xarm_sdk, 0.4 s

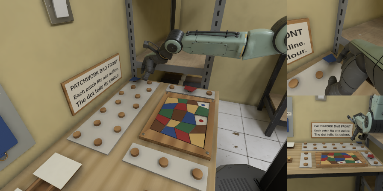R 622 -318 52, 46 3 -89, 9 -100 1, 29, tips 22 23 129, 22 90 130, 8 52 89, -13 48 80. Base. Camera 606 403 384, 2 -85 -53, -100 1 -4
arm.set_servo_cartesian([622.4, -318.4, 51.6, 179.3, -27.7, 5.5])
arm.set_gripper_position(217)
arm.move_thumb(22.1, 22.7, 129.0)
arm.move_index(22.0, 90.2, 130.2)
arm.move_middle(7.6, 52.2, 89.4)
arm.move_ring(-13.4, 48.3, 79.9)
base.move(0.0, 0.0, 0.0)

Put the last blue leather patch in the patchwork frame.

arm.set_servo_cartesian([650.0, -363.7, 57.0, 179.0, -27.9, -17.2])
arm.set_gripper_position(219)
arm.move_thumb(22.1, 22.3, 128.2)
arm.move_middle(7.4, 52.2, 89.1)
arm.move_ring(-13.4, 48.2, 79.3)
